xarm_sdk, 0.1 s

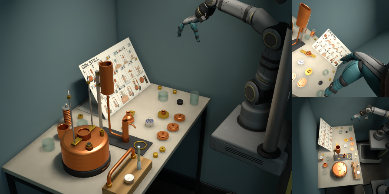R 426 -36 1178, 0 0 -100, 100 -4 0, 81, tips 13 -10 103, 18 89 104, 3 90 105. Base. Camera -327 1362 1841, 49 -69 -53, -82 -58 0
arm.set_servo_cartesian([425.9, -35.9, 1177.6, -179.8, 0.1, 87.9])
arm.set_gripper_position(850)
arm.move_thumb(12.6, -10.4, 103.3)
arm.move_index(17.8, 89.0, 104.3)
arm.move_middle(3.4, 89.6, 105.3)
base.move(0.0, 0.0, 0.0)

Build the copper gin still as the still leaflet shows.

arm.set_servo_cartesian([451.1, 2.6, 1125.6, -179.9, 0.1, 86.9])
arm.move_thumb(12.6, -10.3, 103.3)
